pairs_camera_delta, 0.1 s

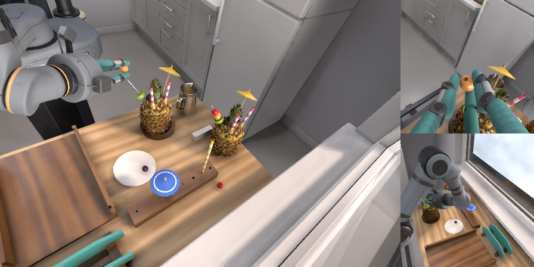R -228 -190 601, 26 -39 88, 65 -60 -46, 24. Base. Camera 638, 15 -62 -77

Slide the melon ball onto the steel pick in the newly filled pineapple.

position x=-7 y=+6 z=+6 rotation rx=-2.4 ry=+0.4 rz=+0.9 grip=-1 | base forward=+0 left=+0 turn_left=+0.0
